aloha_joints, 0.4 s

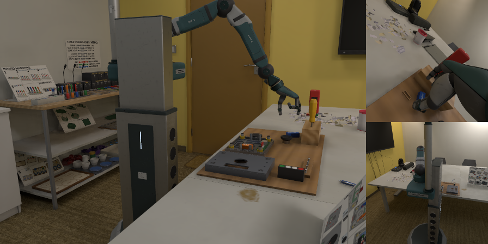R joints 75 58 94 -12 4, 240 -604 119, 6 -3 -100, 20 -98 4, 44, tips 15 6 124, 15 87 125, 6 43 74. Torso joints 737. Base. Camera -1308 -726 416, 89 40 -22, 40 -91 -1
[1.310, 1.017, 1.638, -0.201, 0.078, 0.46, 0.015, 0.006, 0.124, 0.015, 0.087, 0.125, 0.006, 0.043, 0.074, 0.737, 0.000, 0.000, 0.000]

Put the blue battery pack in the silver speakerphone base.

[1.371, 1.085, 1.528, -0.138, -0.074, 0.46, 0.015, 0.006, 0.124, 0.015, 0.087, 0.125, 0.006, 0.043, 0.073, 0.737, 0.000, 0.000, 0.000]
